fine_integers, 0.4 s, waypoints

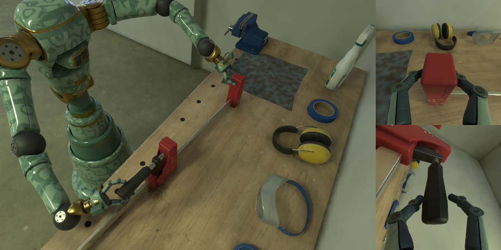R 543 -241 984, 52 81 25, -50 5 86, 34, tips 0 -26 96, 0 19 96. L 603 310 1007, 90 -10 -42, -11 -99 -2, 32, tips 0 22 96, 0 -21 96. Camera 820 -404 1614, -32 54 -78, 83 55 4
54253,-24135,98380,841,15490,17446,3386,0,-2607,9622,0,1869,9610,60251,30977,100669,26019,-1597,16660,3217,0,2204,9576,0,-2103,9594

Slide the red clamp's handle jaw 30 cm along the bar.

54398,-24060,98345,881,15540,17468,3355,0,-2492,9598,0,1971,9602,60361,30886,100281,25985,-1513,16545,3830,0,2604,9576,0,-2303,9594
